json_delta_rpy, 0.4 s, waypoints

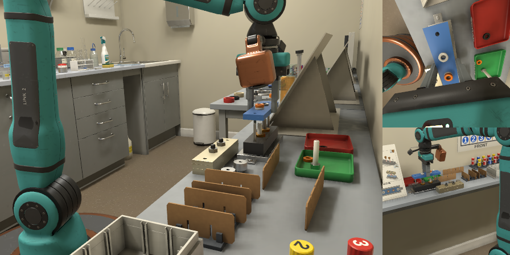R 503 369 103, -1 0 -100, 92 38 0, 43. Camera 952 -253 244, -73 65 -24, 67 74 -4

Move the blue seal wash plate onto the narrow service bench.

{"arm": {"position": {"x": -40.4, "y": 29.1, "z": 23.3}, "rotation": {"roll": 0.0, "pitch": 0.1, "yaw": 0.0}, "grip": 0.31}}
